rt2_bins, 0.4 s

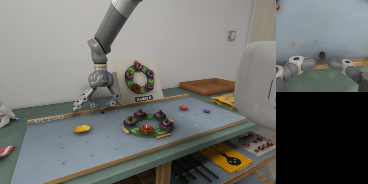R 766 45 52, 0 0 -100, 31 95 0, 23, tips 0 -24 158, 30 125 157, 0 22 160, -30 125 157. Base. Camera 79 352 327, 77 -58 -27, -60 -80 0

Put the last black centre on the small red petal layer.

0 127 129 108 128 128 125 216 128 128 128 128 128 128 128 128 128 128 128 128 128 128 128
